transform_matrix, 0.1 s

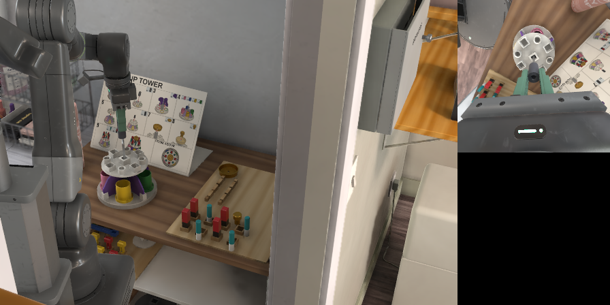R 484 -37 226, 0 0 -100, 93 36 0, 20. Base. Camera -1002 -455 1126, 84 7 -55, 9 -100 1
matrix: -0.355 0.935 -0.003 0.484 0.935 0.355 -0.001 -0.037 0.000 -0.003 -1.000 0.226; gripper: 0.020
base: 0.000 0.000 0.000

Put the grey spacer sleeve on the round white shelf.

matrix: -0.355 0.935 -0.003 0.485 0.935 0.355 0.000 -0.037 0.001 -0.003 -1.000 0.218; gripper: 0.015
